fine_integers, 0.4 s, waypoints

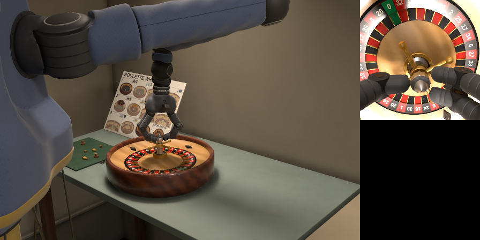R 594 -303 133, -3 6 -100, -47 88 7, 25, tips 0 -24 158, 15 23 160, -15 23 160. Base. Camera -903 -731 716, 93 22 -31, 22 -98 -3
59445,-30344,13265,7506,-30339,-1096,2468,0,-2424,15825,1517,2291,15989,-1517,2298,16036,0,0,0

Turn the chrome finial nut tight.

59496,-30306,13258,18531,-24846,-788,2418,0,-2386,15823,1517,2255,15974,-1517,2309,16027,2,1,2
